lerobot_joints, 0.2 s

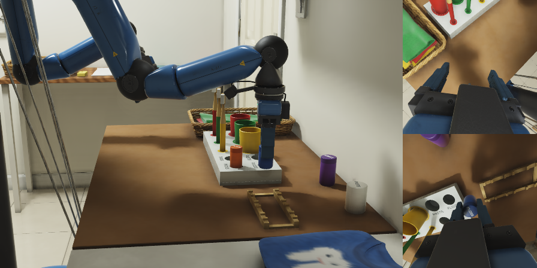R joints 49 19 91 0 -110 -9, 385 -568 95, 0 0 -100, -65 -76 0, 33. L joints -28 -3 121 27 -94 -45, 377 -58 141, 8 -56 -82, -99 -15 0, 94. Torso joints 692. Base. Camera -384 -1379 447, 56 78 -27, 81 -58 0
{"right_j1.pos": 49.0, "right_j2.pos": 19.3, "right_j3.pos": 90.5, "right_j4.pos": -0.2, "right_j5.pos": -109.9, "right_j6.pos": -8.9, "right_grip.pos": 35, "left_j1.pos": -28.0, "left_j2.pos": -3.4, "left_j3.pos": 120.7, "left_j4.pos": 27.4, "left_j5.pos": -94.3, "left_j6.pos": -45.4, "left_grip.pos": 100, "t1.pos": 691.8, "forward.pos": 0.0, "left.pos": 0.0, "turn_left.pos": 0.0}

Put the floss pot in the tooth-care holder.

{"right_j1.pos": 45.5, "right_j2.pos": 18.9, "right_j3.pos": 90.6, "right_j4.pos": -0.2, "right_j5.pos": -109.6, "right_j6.pos": -7.9, "right_grip.pos": 26, "left_j1.pos": -28.0, "left_j2.pos": -3.4, "left_j3.pos": 120.7, "left_j4.pos": 27.5, "left_j5.pos": -94.2, "left_j6.pos": -45.4, "left_grip.pos": 100, "t1.pos": 691.8, "forward.pos": -0.2, "left.pos": -0.1, "turn_left.pos": 0.0}
